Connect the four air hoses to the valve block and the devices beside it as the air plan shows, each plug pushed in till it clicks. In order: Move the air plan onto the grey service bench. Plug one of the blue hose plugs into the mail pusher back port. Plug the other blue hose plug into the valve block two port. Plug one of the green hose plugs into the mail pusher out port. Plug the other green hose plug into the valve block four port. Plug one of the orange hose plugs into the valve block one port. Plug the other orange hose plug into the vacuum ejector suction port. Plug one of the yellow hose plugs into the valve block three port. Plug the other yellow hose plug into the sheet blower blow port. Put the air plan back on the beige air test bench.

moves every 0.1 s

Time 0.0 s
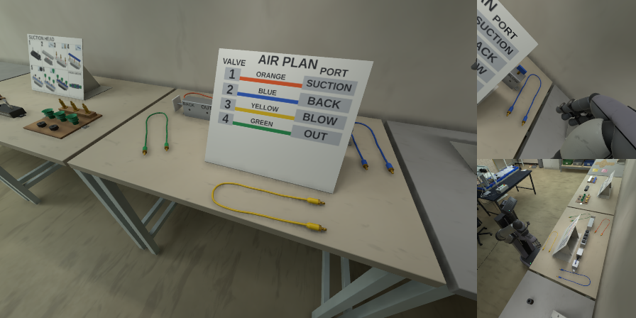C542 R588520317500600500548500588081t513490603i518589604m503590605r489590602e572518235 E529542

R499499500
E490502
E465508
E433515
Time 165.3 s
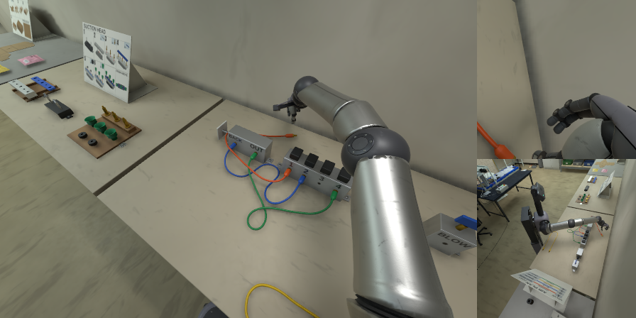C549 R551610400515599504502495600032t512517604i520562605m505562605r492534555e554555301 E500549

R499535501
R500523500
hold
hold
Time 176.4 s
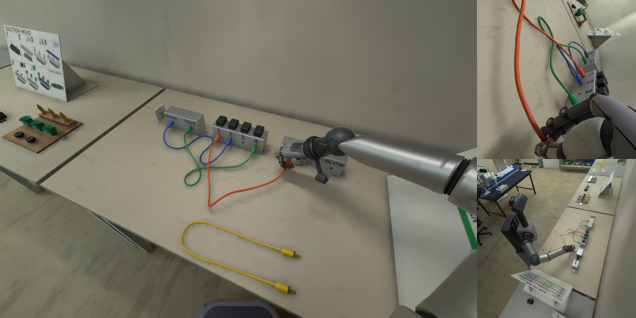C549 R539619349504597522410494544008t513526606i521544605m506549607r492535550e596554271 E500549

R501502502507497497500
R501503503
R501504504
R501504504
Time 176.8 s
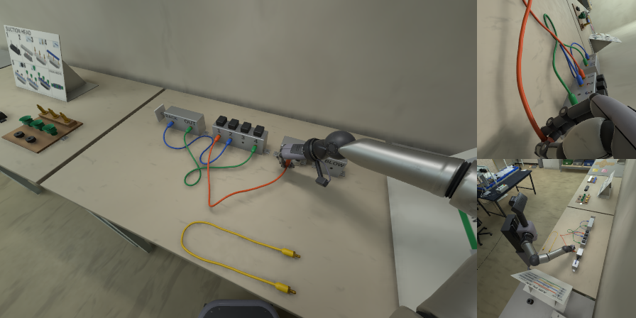C549 R540620350506596528409494541008t513526606i521544605m506549607r492535550e597555271 E500549

R501504504
R501502504
R501500504
R501497504
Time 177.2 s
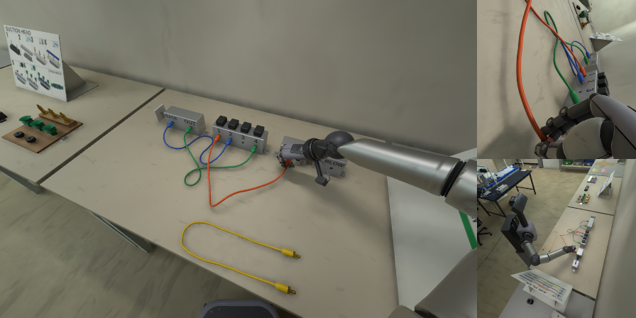C549 R540621351506596528409494541008t514526606i521544605m506549607r492535550e596556272 E500549

hold
Rt499511497m499493497
Rt499512497i498495499r500501500
Rt500513496m499492496r500501499
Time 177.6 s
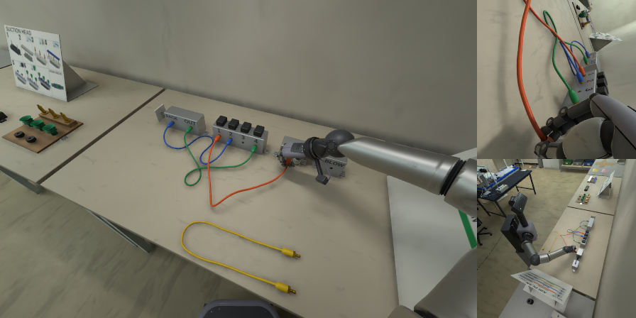C549 R541620352506596528409494541008t514526606i521544606m505549607r492535550e596556273 E500549

Rt500514496i498494498
Rt500515495i498493497m500491496r500501498
Rt500519494i498492497m499489496
R501499502t501527489i497488495m499485493
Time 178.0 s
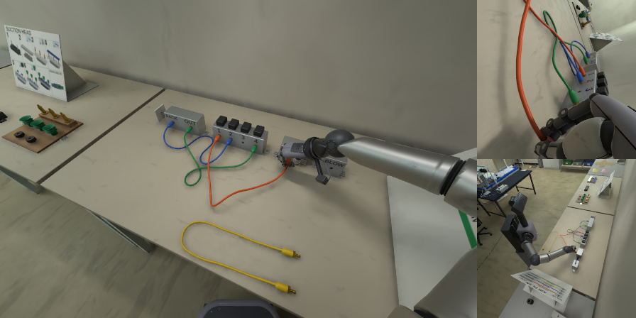C549 R541620352506596527409494541007t514527606i520543606m506548607r492536548e596556273 E500549

R502499504t502532485i496485493m498483491
R503500506m498483490
R504500509t502533485
R505500511i497485493
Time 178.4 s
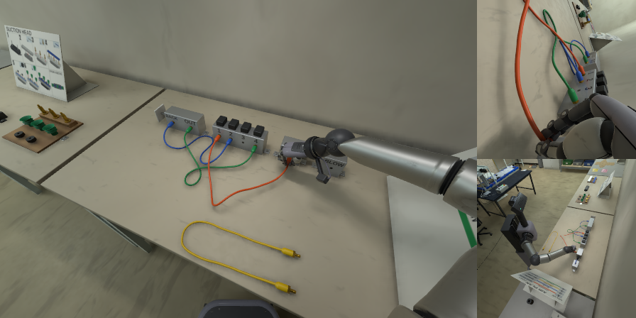C549 R541620353506596527409494541005t513527605i518543606m507548607r492536547e596556273 E500549

R507500512t503532485m497483491
R508500514
R508501516
R507501515
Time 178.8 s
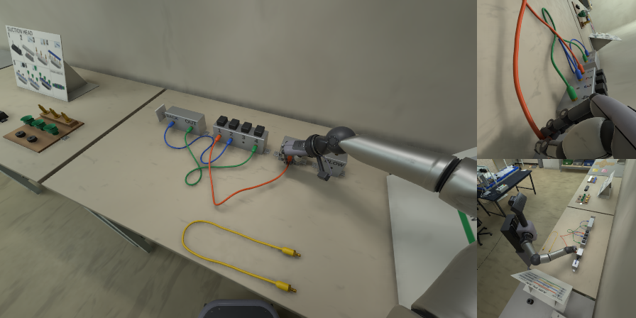C549 R543620355506596527409494541005t515528605i520543606m507548607r492536547e596557275 E500549

hold
hold
hold
R503500505
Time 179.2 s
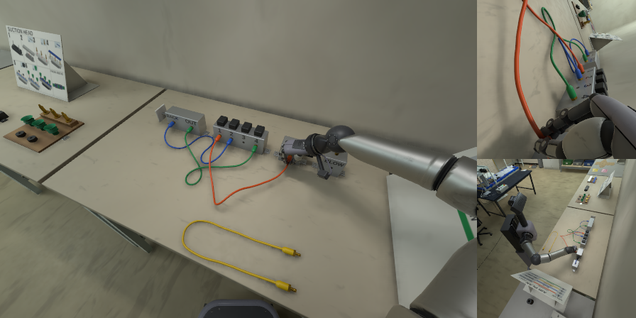C549 R543620356506596527409494540006t516528605i520544606m508548607r492536547e596557276 E500549

R500499501
R498499497
R496499494
R496499494
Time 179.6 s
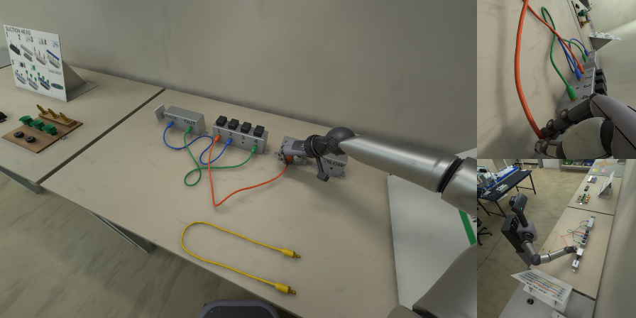C549 R542620354506596528409494541005t515528605i520543606m507548607r492536547e596556273 E500549

hold
hold
hold
R499499498
R500499499t500522490i498492496m497489493r500499501
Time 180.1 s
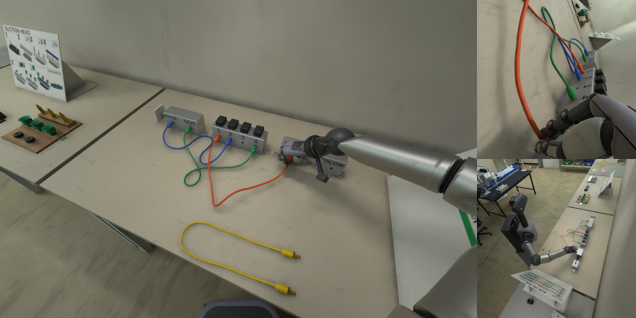C549 R541620353506596528409494541005t515528605i519543606m507548607r492536547e596555272 E500549

Rt498504497i501507499m499502497r500498505
R499498499t498491499i501515500m499512498r500499506
R498492497t498488500i502517500m500513499r500500506
R496484494t498487500i500515500m499512500r500499504
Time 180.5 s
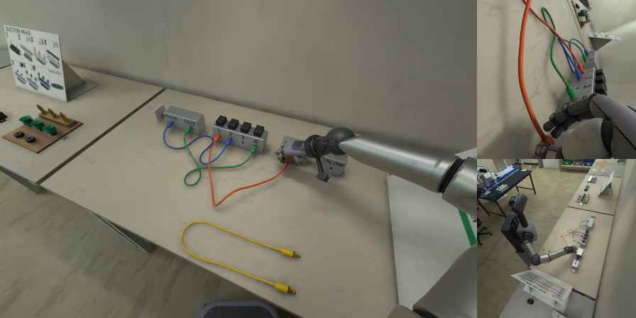C549 R542619354506596528409494541020t513523604i521555606m506557605r492535553e596556273 E500549

R495476490t499493500i499507500m499505500
R494470487t500498500m500501500
R495470487
R495474489i500499500
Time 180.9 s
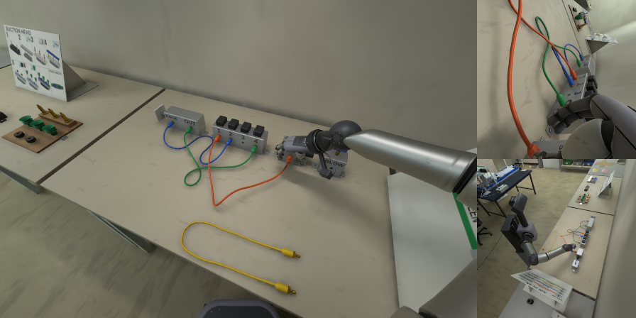C549 R540613351506596528409494541033t512516604i520562606m505562605r492534555e597552269 E500549

R496484493t500501500
hold
hold
R499498499
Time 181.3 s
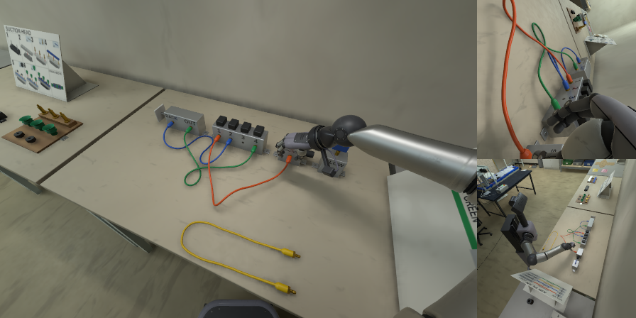C549 R540608349506596528409494541032t512517604i520561606m505562605r492534555e597551268 E500549

hold
hold
B499502498
B496509491
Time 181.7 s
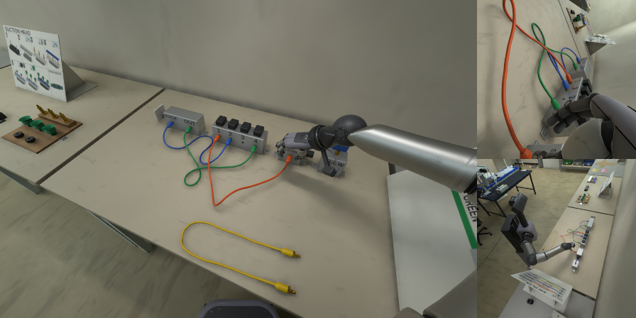C549 R539607349506596528409494541032t512517604i520561606m505562605r492534555e597551268 E500549

B492519481
B488529471
R496498498 B484538462
B481546453
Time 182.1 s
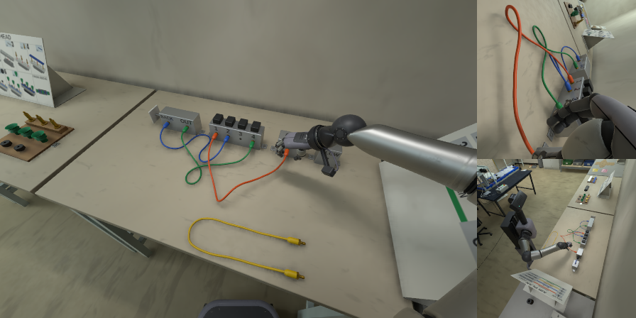C549 R539607349506596528409494541032t512517604i520561606m505562605r492534555e598550270 E500549

B479553446
B478559440
B476563436
B475566434
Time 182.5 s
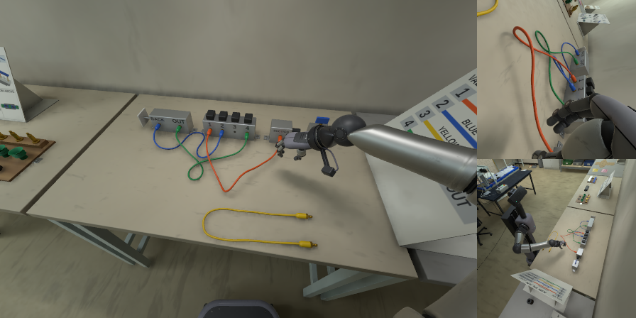C549 R539607349506596528409494541032t512517604i520561606m505562605r492534555e599551272 E500549

B475567433
B475566433
B476563436
B477559440
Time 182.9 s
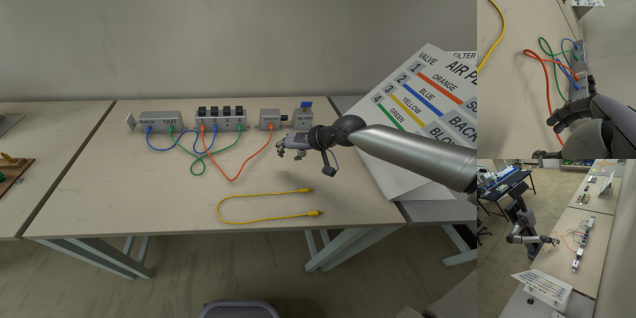C549 R540607349506596528409494541032t512517604i520561606m505562605r492534555e599551272 E500549

B480554446
B482546453
B485538461
B488529470
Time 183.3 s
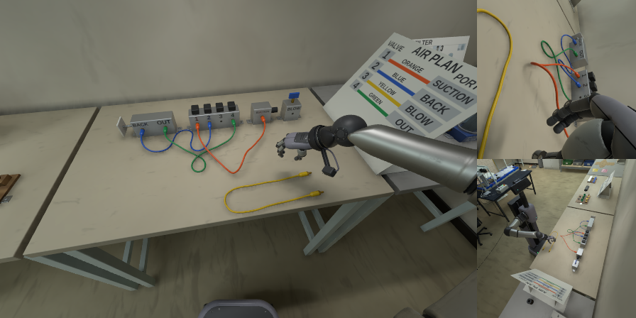C549 R540607349506596528409494541032t512517604i520561606m505562605r492534555e599551270 E500549

B492519480
B496509491
hold
hold
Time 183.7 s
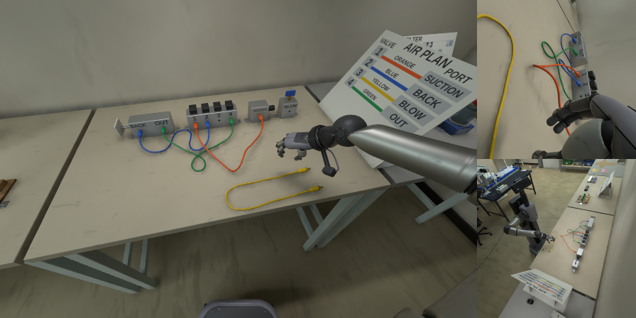C549 R540607349506596528409494541032t512517604i520561606m505562605r492534555e597551268 E500549

hold
hold
hold
hold
